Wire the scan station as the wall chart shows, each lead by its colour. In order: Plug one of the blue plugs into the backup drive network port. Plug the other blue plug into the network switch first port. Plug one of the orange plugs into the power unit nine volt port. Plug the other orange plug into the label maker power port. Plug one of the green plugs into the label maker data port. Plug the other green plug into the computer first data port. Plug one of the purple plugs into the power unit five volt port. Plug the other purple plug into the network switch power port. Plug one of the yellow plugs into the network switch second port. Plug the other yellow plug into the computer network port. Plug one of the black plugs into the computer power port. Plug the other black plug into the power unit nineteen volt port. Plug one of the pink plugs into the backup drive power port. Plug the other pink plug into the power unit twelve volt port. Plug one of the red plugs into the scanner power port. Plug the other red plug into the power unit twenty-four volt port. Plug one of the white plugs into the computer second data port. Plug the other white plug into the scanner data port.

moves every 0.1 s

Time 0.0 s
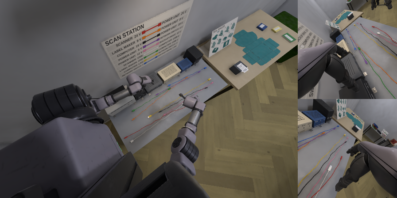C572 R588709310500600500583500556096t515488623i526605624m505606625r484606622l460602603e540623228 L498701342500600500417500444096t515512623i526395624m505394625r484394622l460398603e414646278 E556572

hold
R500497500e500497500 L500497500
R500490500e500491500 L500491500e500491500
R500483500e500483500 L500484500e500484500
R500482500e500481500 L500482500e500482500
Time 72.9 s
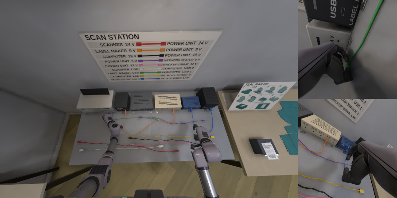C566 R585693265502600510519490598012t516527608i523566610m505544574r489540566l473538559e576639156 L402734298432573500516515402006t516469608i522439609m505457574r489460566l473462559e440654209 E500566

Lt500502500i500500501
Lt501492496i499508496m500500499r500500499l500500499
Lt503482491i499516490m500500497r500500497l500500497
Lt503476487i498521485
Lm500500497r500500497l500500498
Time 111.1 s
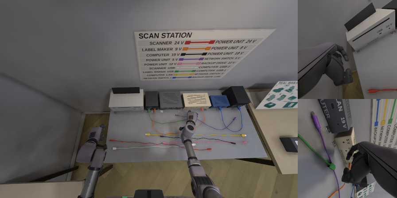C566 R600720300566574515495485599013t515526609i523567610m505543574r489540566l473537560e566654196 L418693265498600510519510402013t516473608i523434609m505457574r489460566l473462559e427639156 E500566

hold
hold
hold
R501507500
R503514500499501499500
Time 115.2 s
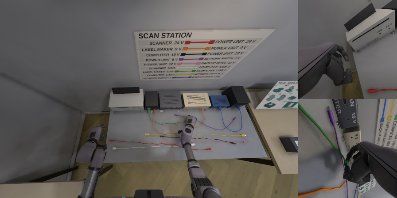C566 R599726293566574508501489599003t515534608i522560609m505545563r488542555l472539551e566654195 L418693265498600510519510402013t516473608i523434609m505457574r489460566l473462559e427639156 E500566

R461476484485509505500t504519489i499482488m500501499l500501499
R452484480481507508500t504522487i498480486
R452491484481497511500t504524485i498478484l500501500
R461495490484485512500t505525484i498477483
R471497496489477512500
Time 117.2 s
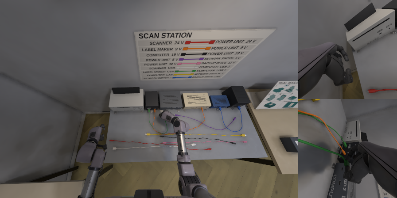C566 R536715307503576565403488519003t514534608i522560609m505545562r488543555l472540551e551654198 L418693265498600510519510402013t516473608i523434609m505457574r489460566l473462559e427639156 E500566

R495500508504494502500
Rt505521488i498480487
Rt505517491i499484490m500500499r500501499l500501499
Rt504512494i499488494
hold
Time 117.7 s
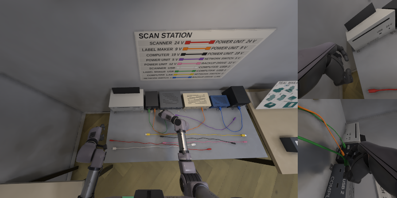C566 R535715309498573568402485513003t515534608i522560610m505545561r488544555l472541550e553655200 L418693265498600510519510402013t516473608i523434609m505457574r489460566l473462559e427639156 E500566

Rt503512494m500500501r500500501l500499500
hold
hold
R500506501500499500500
R501513503500498500500
R501518505500497500500
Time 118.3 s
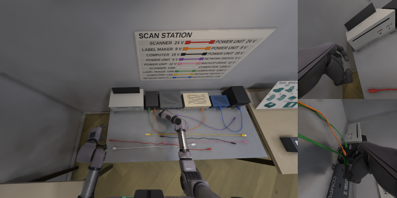C566 R535718310497573568402485512003t515534608i522560610m505545562r488544556l472540550e554655202 L418693265498600509519510402013t516473608i523434609m505457574r489460566l473462559e427639156 E500566

R501518506500497500500
R500516507500497500500
R501512508
R501507508500498500500
R500504507
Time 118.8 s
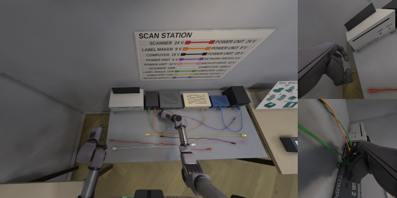C566 R535725314494573568401485507003t515534608i522560610m505545562r488544556l472540550e556654210 L418693265498600510519510402013t516473608i523434609m505457574r489460566l473462559e427639156 E500566

hold
R499500502
hold
hold
hold
R500500504
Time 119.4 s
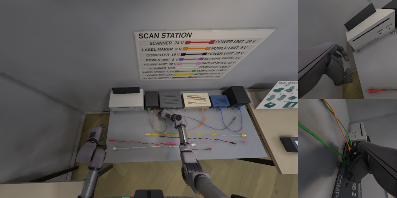C566 R535725315494573568401485507003t515534608i522560610m505545562r488544556l472540550e556654212 L418693265498600510519510402013t516473608i523434609m505457574r489460566l473462559e427639156 E500566

R500500508
R500499509
R500499505
R500499505t503513494i499487492r500499500l500500501
R500499506t503516492i499484490
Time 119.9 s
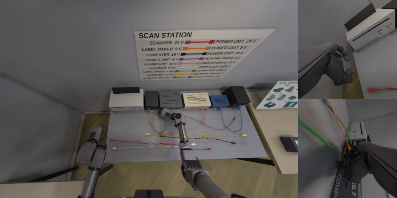C566 R535725317494573568401485507004t515534608i522560610m505545562r488544556l472540550e556654215 L418693265498600509519510402013t516473608i523434609m505457574r489460566l473462559e427639156 E500566

Rt503518491i498482489
Rt503520489i498480487
Rt504523487i498478485
Rt504525485i498477483
R501498505
R501498507
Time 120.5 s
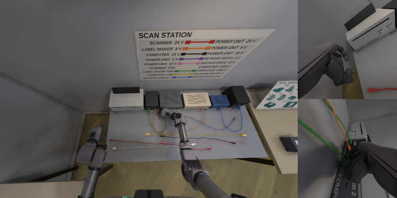C566 R535725318494574567401485507003t515534608i522560609m505545562r488543556l472540551e556654215 L418693265498600509519510402013t516473608i523434609m505457574r489460566l473462559e427639156 E500566

R501497509501500500500
R501497511502501500500
R501497513
R501496514502500500500
R501495515503500500500
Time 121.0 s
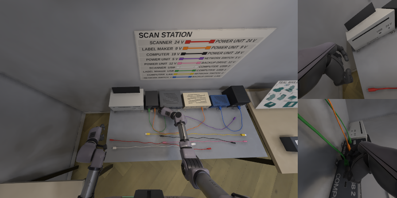C566 R535725319494573568401485507003t514534608i522560609m505545562r488543556l472540551e557653217 L418693264498600509519510402013t516473608i523434609m505457574r489460566l473462559e427639156 E500566

R501496513
hold
hold
R501497508
R501498504
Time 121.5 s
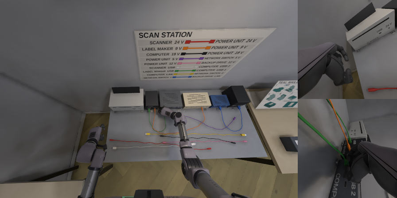C566 R535725319494572569401485507003t515534608i522560609m505545562r488543556l472540551e557653217 L418693265498600509519510402013t516473608i523434609m505457574r489460566l473462559e427639156 E500566

R501499501
R500500498t504519490i499481488
Rt501507497i499493497
R500500499t500499500i500500499
R500500500i500501500
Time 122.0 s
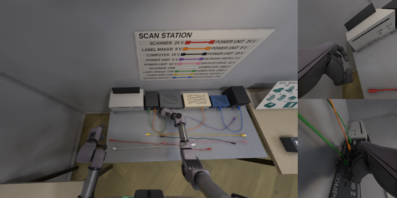C566 R535725319494571570401485507004t514533608i522560610m505545562r488543556l472540551e557654215 L418693265498600509519510402013t516473608i523434609m505457574r489460566l473462559e427639156 E500566

Rt500499500i500501500
Rt500499500i500501500
R500499500t500498500i500502500
R500494498
R500488495
R500481489t501499500m500499505r500498504l500498503
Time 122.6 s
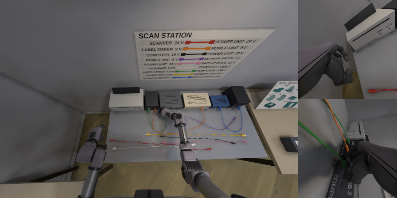C566 R535723318494571570401485507008t514531609i522563610m505545562r488543556l472540551e556654213 L418693265498600510519510402013t516473608i523434609m505457574r489460566l473462559e427639156 E500566

R501477484m500498507r500497506l501498505
R501477479m500498507r500498508l501498506
R501479477m500500506l500499505
R500484480m500500505r500500504
R500489485l500500502
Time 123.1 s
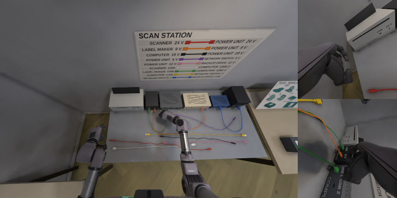C566 R535712307494571570401485507008t515530609i522563610m505543573r489540565l473538559e555655199 L418693265498600509519510402013t516473608i523434609m505457574r489460566l473462559e427639156 E500566

R500495493
R500498498
hold
hold
hold
R511501498498503500500t500499500i500501500
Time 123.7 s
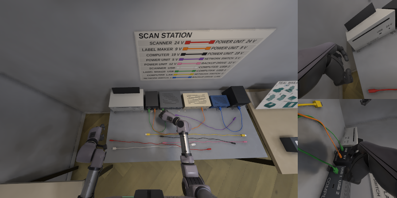C566 R535711306494571570401485507008t515530609i522563610m505543574r489540566l473538559e555655197 L418693265498600510519510402013t516473608i523434609m505457574r489460566l473462559e427639156 E500566

R523501495495508500500
R536502492491513499500
R541502492488517500500
R544503493486521501500
R543503494485523502500
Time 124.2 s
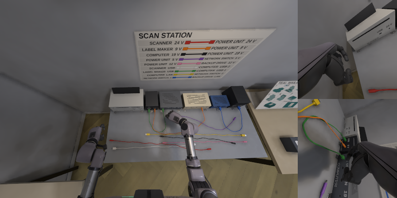C566 R550712303507581559405487529009t515529609i522564610m505543574r489540566l473538559e563654192 L418693265498600510519510402013t516473608i523434609m505457574r489460566l473462559e427639156 E500566

R537502496485524504500
R532502498485525505500
R527502500485526506500
R523502501486525507500
R519502501487525509500
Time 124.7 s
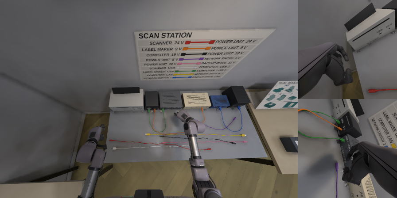C566 R568714300518594529427493568009t515529609i522564610m505543574r489540566l473538559e567654194 L418693265498600510519510402013t516473608i523434609m505457574r489460566l473462559e427639156 E500566

R517502502487526510500
R513501503489525511500
R510501504490524512500
R509502504491525513500
R508502504492526513500
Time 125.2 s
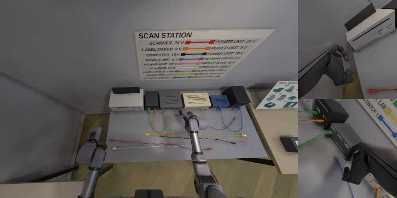C566 R575715300505600503464499593009t515529609i522564610m505543574r489540566l473538559e570654199 L418693265498600510519510402013t516473608i523434609m505457574r489460566l473462559e427639156 E500566

R506502504494526514500
R505502504495525514500
R506503504497525515500
R506503504498525515500
R506505503499525515500
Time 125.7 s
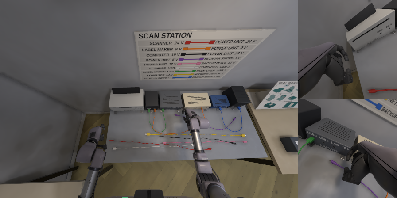C566 R577716302476597498513505599009t515529609i522564610m505543574r489540566l473538559e573653200 L418693265498600510519510402013t516473608i523434609m505457574r489460566l473462559e427639156 E500566

R505506503500524514500
R505508503501522513500
R504508502502519511500
R503510501502514507500
R501510500502509504500
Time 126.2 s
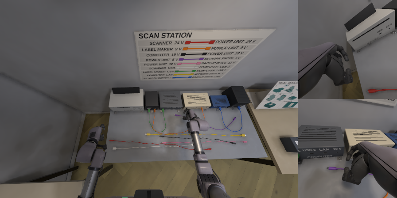C566 R579720304458590512545510589009t515529609i522564610m505543574r489540566l473538559e573653199 L418693265498600510519510402013t516473608i523434609m505457574r489460566l473462559e427639156 E500566

R500507500501504502500
R500503500
hold
R500500500500500500500
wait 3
R494504502
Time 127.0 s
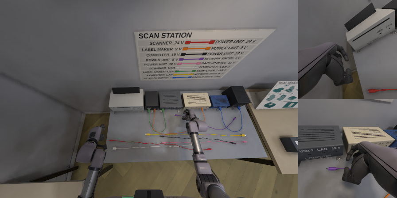C566 R579722304457589514548510587009t515529609i522564610m505543574r489540566l473538559e573653199 L418693265498600510519510402013t516473608i523434609m505457574r489460566l473462559e427639156 E500566

R488509504
R482514506500499500500
R482517507
R484518506500499500500
R486518505500499500500
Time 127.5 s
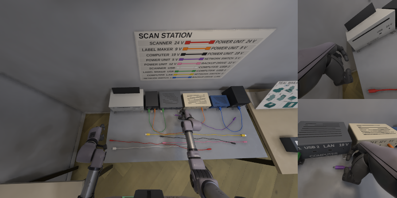C566 R572729307456589513547510588009t515529609i522564610m505543574r489540566l473538559e566654205 L418693265498600510519510402013t516473608i523434609m505457574r489460566l473462559e427639156 E500566

R490517503
R493515502501499500500
R497511501
R499507500500500500500
R500503500
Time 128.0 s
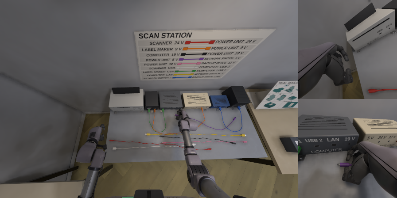C566 R568735308456589513546510588009t515529609i522564610m505543574r489540566l473538559e563654209 L418693265498600510519510402013t516473608i523434609m505457574r489460566l473462559e427639156 E500566

hold
Rt501502500i500498500
Rt500505500i499495500
R500501500
Ri500495500
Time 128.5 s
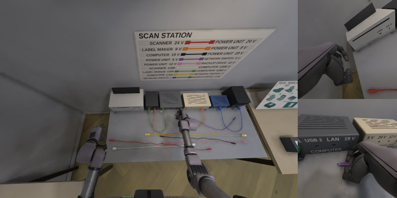C566 R568735308456589513546510588004t516533608i522560610m505543574r489540566l473538559e563654209 L418693265498600510519510402013t516473608i523434609m505457574r489460566l473462559e427639156 E500566

Rt500502500i500495500
Ri500495500
Rt500502499i500496498
Rt502513494i499487492m500500498r500500498l500500498
Rt503522488i498480485m500500497r500500497
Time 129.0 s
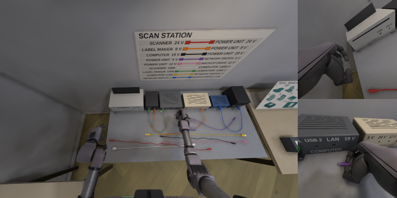C566 R568735308456589513546510588001t516534608i522556609m505543574r489540566l473538559e563654209 L418693265498600510519510402013t516473608i523434609m505457574r489460566l473462559e427639156 E500566

Rt504525485i498478483m500500497r500500497l500500497
Rm500500497r500500497
Rm500500497r500500497l500500498
Rm500500497r500500497l500500498
Rt506523486m500500497r500501497l500500498
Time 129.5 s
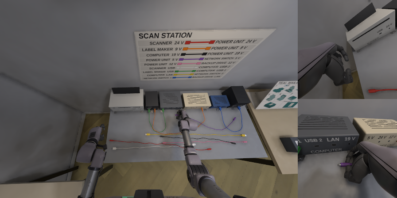C566 R568735308456589513546510588000t513536607i521554608m505543568r489540560l473538555e563654209 L418693265498600510519510402013t516473608i523434609m505457574r489460566l473462559e427639156 E500566

hold
R500500498t507524486i498478483m500500497r500501498l500501498
R501494495
R504485490500502500500m500501497r500501498l500501498
R512475485500506500500t508523487i498479484
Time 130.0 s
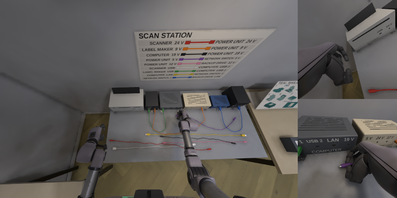C566 R569734307456589513546510588000t511537607i521553609m505544564r488541557l473539553e563654205 L418693265498600510519510402013t516473608i523434609m505457574r489460566l473462559e427639156 E500566

R522469481500511500500t508518490i499482488m500501498r500501498l500501498
R535470482500519500500t508516492i499484490r500501499
R544475485500526500500t509518490i499482487l500501499
R541484492501529500500t509521488i498480485l500501500
R533490498501530500500t510523486i499479483
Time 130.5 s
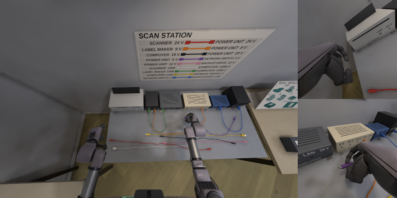C566 R586720299464589528575510566000t509537607i521553609m505545562r488543555l472540550e570653192 L418693265498600509519510402013t516473608i523434609m505457574r489460566l473462559e427639156 E500566

R521497504500530500500t510524485i498478482
R514501508500530500500
R508503510500528500500
R504504510500524499500
R501503509500518499500
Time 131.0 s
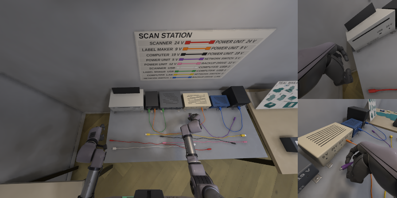C566 R594719302479589541596510527000t508538607i521552609m505545562r488543555l472540551e565654199 L418693265498600510519510402013t516473608i523434609m505457574r489460566l473462559e427639156 E500566

R500503507500512500500t511519489i499481485
R500502503500506500500t511515492i499485489m500501499r500501499l500501499
Rt510510496i499489493
hold
R500500500m500500501r500500501l500499500
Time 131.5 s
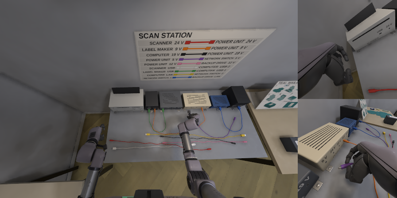C566 R594720304486589544599510513000t510536608i521553610m505546561r488544554l472541550e562655202 L418693265498600510519510402013t516473608i523434609m505457574r489460566l473462559e427639156 E500566

hold
hold
Rt505513493l500500501
hold
hold
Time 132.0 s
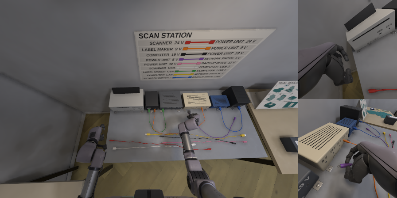C566 R594720304486589543599510513000t511535609i521553610m505546562r488544555l472540551e562655202 L418693265498600510519510402013t516473608i523434609m505457574r489460566l473462559e427639156 E500566

R500504492
R501509484
R501513477
R501513476
R500511479
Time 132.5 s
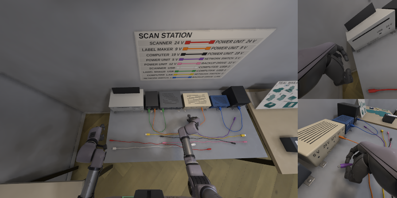C566 R595725296486589543599510513000t511535609i521553610m505546562r488544555l472541551e563654196 L418693265498600509519510402013t516473608i523434609m505457574r489460566l473462559e427639156 E500566

R500508484t504510495i500491494
R500505491t501504498i500497498
Rt500499500i500501500
hold
Rt501499500
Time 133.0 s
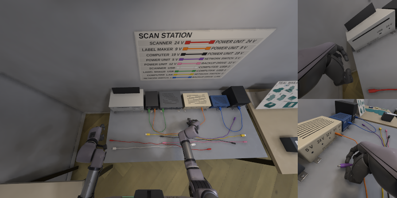C566 R595727292486589543599510513001t511534609i522555611m505546562r488544555l472541551e563654192 L418693265498600509519510402013t516473608i523434609m505457574r489460566l473462559e427639156 E500566

Ri500500499
Rt500497499i500503499
Rt501493500i501509499m500499503r500498503l500499502
Rt503491499i501512499m500499506r500499505l501498505
Rt503491500i501511500r500499505l501498506
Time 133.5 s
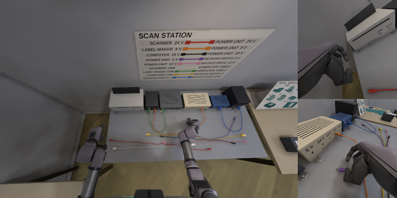C566 R595727292486589543599510513012t513527608i522563609m505545565r488542558l472539553e563654193 L418693265498600510519510402013t516473608i523434609m505457574r489460566l473462559e427639156 E500566

Rt502491501i501510500m500500506r500499505l500498505
Rt501490501i501509500m500500505r500499504l500499503
Rt501490506i501510503m500499505r500498504l500500502
Rt501489510i501510508r500499503
Rt500489513i500508510l500500501
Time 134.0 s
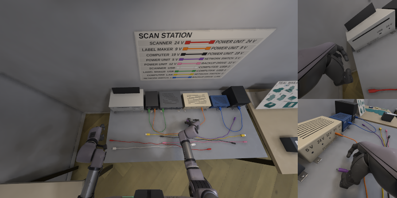C566 R595727292486589543599510513035t515511615i524580614m505544573r489540565l473538559e563654193 L418693265498600510519510402013t516473608i523434609m505457574r489460566l473462559e427639156 E500566

Rt500491509i501509512r500500501
hold
Rt500500501i500504504
Rt500500501
hold
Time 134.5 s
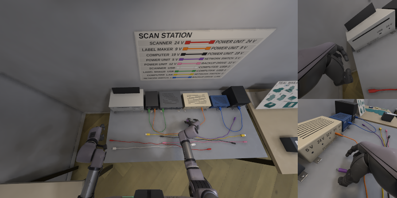C566 R595727292486589543599510513048t515503624i524590626m505543574r489540566l473538559e563654193 L418693265498600510519510402013t516473608i523434609m505457574r489460566l473462559e427639156 E500566

hold
hold
R500498500
R500490500
R500482500i500498498
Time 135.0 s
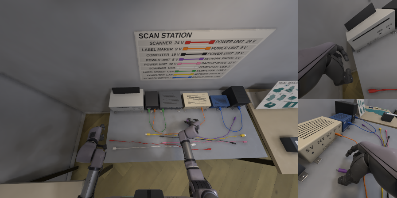C566 R595726292486589543599510513049t515503625i524590626m505543574r489540566l473538559e563654192 L418693265498600510519510402013t516473608i523434609m505457574r489460566l473462559e427639156 E500566

R501479500t500503496i500495494
R500481500t500507491i499492489
R500484500t500510487i499491487
R500487500t500510488i499491491
R500493500t500510492i499491495
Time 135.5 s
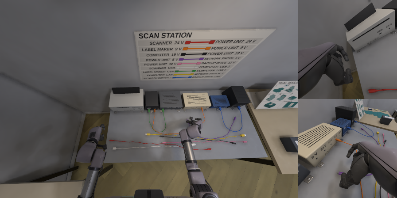C566 R595716292486589544599510513031t515514612i524577611m505543574r489540566l473538559e563654189 L418693265498600510519510402013t516473608i523434609m505457574r489460566l473462559e427639156 E500566

R500497500t500510497i499490499
Ri499495500
Rt500504500i499495500
Ri499495500
hold
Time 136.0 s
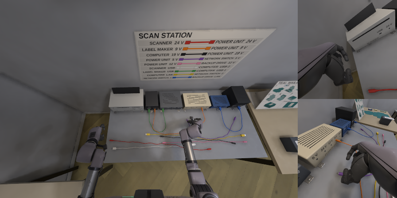C566 R595716292486589543599510513015t515524609i523566610m505543574r489540566l473538559e563653189 L418693265498600510519510402013t516473608i523434609m505457574r489460566l473462559e427639156 E500566

Rt500502500i500498500
Rt500503500
R500500499500501500500t500504500
R501501494500504500500t500502499i500497499r500500499
R501503487500506500500t500500499i500500499r500499500
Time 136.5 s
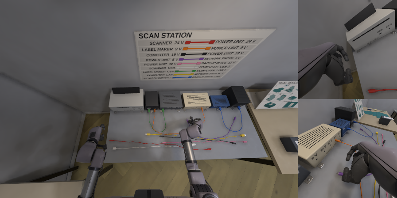C566 R595716292486589544599510512011t515528609i522564610m505543574r489540566l473538559e563653188 L418693265498600510519510402013t516473608i523434609m505457574r489460566l473462559e427639156 E500566

R500508482500508500500t500501500i500501500r500500501
R500512481500508500500r500500501
R500513488500506500500
R501512494
R500507498
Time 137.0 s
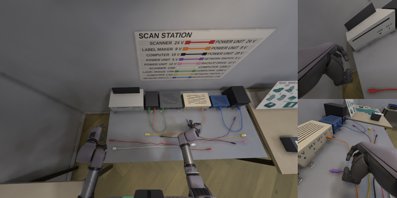C566 R595721284491589545600510500010t515529609i522564610m505543574r489540567l473538559e561653185 L418693265498600510519510402013t516473608i523434609m505457574r489460566l473462559e427639156 E500566

R500502499
hold
hold
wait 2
R499505505500501500500
R497511510
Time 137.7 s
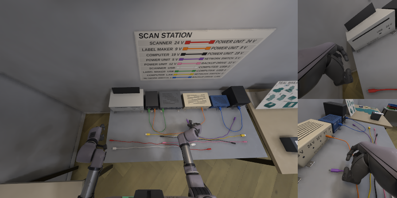C566 R595722284492589545600510500010t516529609i522564610m505543574r489540567l473538559e561653186 L418693265498600509519510402013t516473608i523434609m505457574r489460566l473462559e427639156 E500566

R495516514500502500500
R494518514500502500500
R495519512500502500500
R496518510
R498516507500501500500
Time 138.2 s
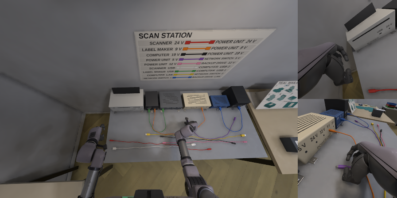C566 R593732291493589545599510497010t516529609i522564610m505543574r489540567l473538559e559654196 L418693265498600510519510402013t516473608i523434609m505457574r489460566l473462559e427639156 E500566

R498513504
R499510502
R500507501
R501504500
hold
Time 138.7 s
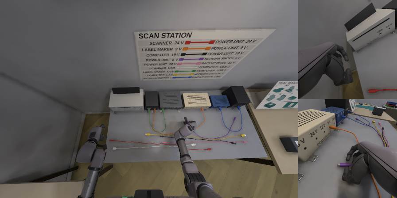C566 R592736292493589545599510496009t516529608i522564609m505543574r489540567l473538559e558655200 L418693265498600510519510402013t516473608i523434609m505457574r489460566l473462559e427639156 E500566

hold
Rt500501500i500499500
Rt500505500i500495500
hold
Ri500496500
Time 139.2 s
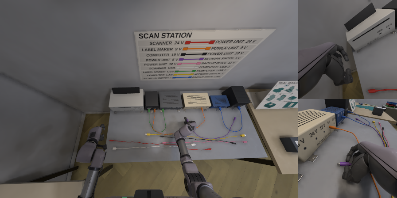C566 R592736292493589545599510496003t516533608i522559609m505543574r489540567l473538559e559655200 L418693265498600510519510402013t516473608i523434609m505457574r489460566l473462559e427639156 E500566

Ri499496500
Rt499502501i499496501
Rt499497501i500498501
Rt500508496i499492495m500500499r500500498l500500499
Rt502518490i499483488m500500497r500500497l500500497
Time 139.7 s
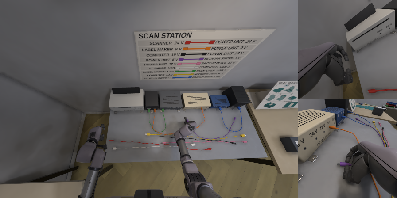C566 R592736292493589545599510496000t516534607i522555608m505544573r489540565l473538559e559655200 L418693265498600510519510402013t516473608i523434609m505457574r489460566l473462559e427639156 E500566

Rt504526486i499478483r500500497
R500501499t504524486m500500497r500500497l500500498
Rm500500497r500500497l500500498
Rt505523487m500500497r500500497l500500498
Rm500500497r500500497l500500498
